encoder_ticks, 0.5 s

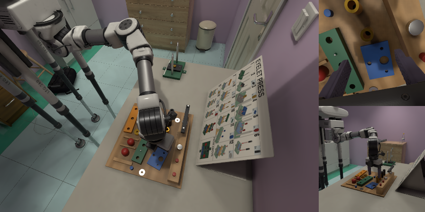R joints -6 101 103 76 79 86 -144, 771 -288 82, 2 11 -99, 97 -24 -1, 72. Torso joints 610. Base. Camera 852 -489 639, -19 56 -81, 97 26 -5
1977,3203,3219,2911,2947,3023,415,72,610,0,0,2048

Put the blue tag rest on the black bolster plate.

1995,3189,3227,2891,2957,3011,410,72,610,0,0,2048
